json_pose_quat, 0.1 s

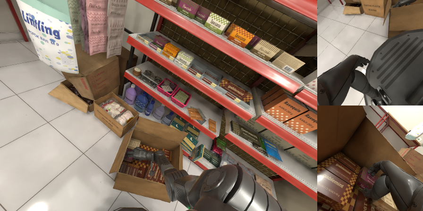R 407 -353 153, 33 13 -93, 75 57 34, 47, tips 15 17 124, 24 79 125, 6 78 126, -10 40 66, -21 39 59. L 170 131 304, -35 -13 -93, -91 29 31, 96, tips 15 12 123, 21 -106 124, 4 -106 125, -13 -107 122, -28 -104 102. Base. Head -48 29. Camera 286 -68 1049, 30 -65 -69, -66 -67 34
{"right": {"position": [0.407, -0.353, 0.153], "rotation": [0.118, 0.444, 0.878, 0.136], "gripper": 0.047, "thumb": [0.015, 0.017, 0.124], "index": [0.024, 0.079, 0.125], "middle": [0.006, 0.078, 0.126], "ring": [-0.010, 0.040, 0.066], "little": [-0.021, 0.039, 0.059]}, "left": {"position": [0.170, 0.131, 0.304], "rotation": [0.183, 0.595, -0.780, -0.057], "gripper": 0.096, "thumb": [0.015, 0.012, 0.123], "index": [0.021, -0.106, 0.124], "middle": [0.004, -0.106, 0.125], "ring": [-0.013, -0.107, 0.122], "little": [-0.028, -0.104, 0.102]}, "base": [0.000, 0.000, 0.000], "head": [-0.839, 0.498]}

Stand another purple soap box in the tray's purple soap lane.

{"right": {"position": [0.399, -0.358, 0.150], "rotation": [0.115, 0.445, 0.879, 0.130], "gripper": 0.045, "index": [0.024, 0.076, 0.125], "middle": [0.006, 0.077, 0.125]}}
